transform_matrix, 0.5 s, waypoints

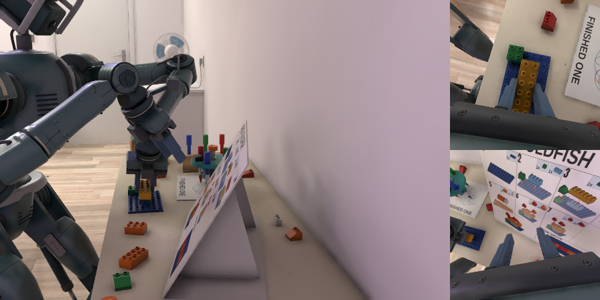R 484 -130 223, 36 46 -81, 79 -61 0, 44. L 301 118 48, -26 38 -89, 89 44 -8, 31. Base. Camera 831 -1033 473, -24 94 -24, 97 25 2
right matrix: 0.500 0.790 0.356 0.484 0.643 -0.613 0.459 -0.130 0.580 0.000 -0.814 0.223; gripper: 0.044
left matrix: -0.364 0.893 -0.264 0.301 0.812 0.443 0.381 0.118 0.457 -0.076 -0.886 0.048; gripper: 0.031
base: 0.000 0.000 0.000

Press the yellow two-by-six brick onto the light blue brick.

right matrix: 0.499 0.790 0.356 0.484 0.643 -0.613 0.459 -0.130 0.580 0.000 -0.814 0.224
left matrix: -0.404 0.896 -0.181 0.299 0.826 0.443 0.348 0.119 0.393 -0.009 -0.920 0.033; gripper: 0.000
